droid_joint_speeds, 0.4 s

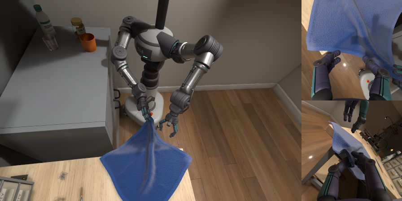R joints 80 -20 68 59 -29 27 -14, 383 263 844, 54 84 -11, 59 -28 76, 0, tips 0 -3 98, 8 4 98, -8 4 98. L joints 152 35 -8 98 -49 -25 105, 396 368 875, 45 12 -88, 11 -99 -8, 40, tips 0 26 96, 8 -26 97, -8 -25 97. Torso joints 207. Camera 676 415 1480, -50 -28 -82, -61 79 10

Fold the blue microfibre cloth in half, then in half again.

[0.00, 0.00, 0.00, 0.00, 0.00, 0.00, 0.00, 1.00, 0.000, 0.000, 0.000, 0.000, 0.000, 0.000, 0.000, 0.000, 0.000, 0.31, 0.48, -0.16, 0.04, -0.34, 0.18, -0.74, 0.51, 0.000, 0.000, 0.000, 0.000, 0.000, 0.000, 0.000, 0.000, 0.000, 0.000]
